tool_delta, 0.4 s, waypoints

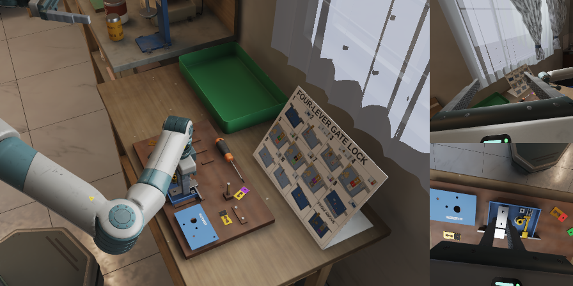R -105 1077 835, 0 100 1, -44 -1 90, 27. L -357 613 1145, 99 7 -14, -15 12 -98, 128. Base. Camera 1125, 0 72 69, 100 0 0

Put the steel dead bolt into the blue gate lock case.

R500500511500500500473 L501500500500500500500 B500500500
